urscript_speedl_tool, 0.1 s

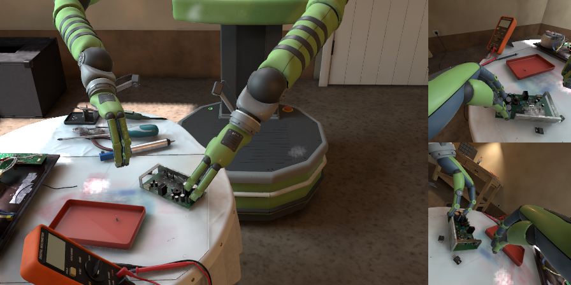R -211 539 813, 13 89 -44, 28 -46 -84, 0, tips 15 37 146, 24 44 144, 6 45 145. L -48 567 763, -48 87 14, 27 -1 96, 27, tips 15 -19 147, 24 -58 144, 7 -64 142. Camera 604, -1 52 85, 100 2 0

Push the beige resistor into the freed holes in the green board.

speedl(in_tool([0.032, 0.045, 0.021, -0.57, -0.02, 0.01]), a=5) # right
rq_move(255) # right
set_thumb([0.000, 0.000, 0.000]) # right
set_index([0.000, 0.000, 0.000]) # right
set_middle([0.000, 0.000, 0.000]) # right
speedl(in_tool([0.000, 0.000, 0.000, 0.00, 0.00, 0.00]), a=5) # left
rq_move(229) # left
set_thumb([0.000, 0.000, 0.000]) # left
set_index([0.000, 0.000, 0.000]) # left
set_middle([0.000, 0.000, 0.000]) # left
